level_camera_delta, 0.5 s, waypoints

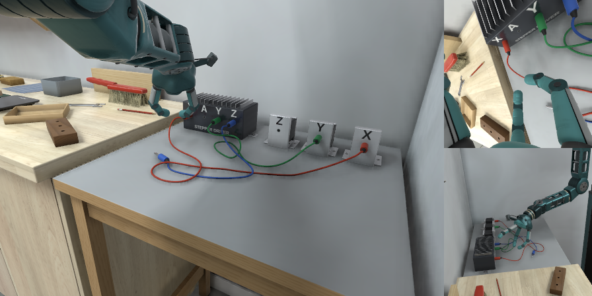R -112 177 670, -12 81 57, 4 57 -82, 90, tips 0 -116 131, 19 11 152, -19 11 152. Base. Camera 271, 1 39 92, 100 -1 0

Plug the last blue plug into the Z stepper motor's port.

R501546396484460486501t500500499i500500500m500500500 B500500500
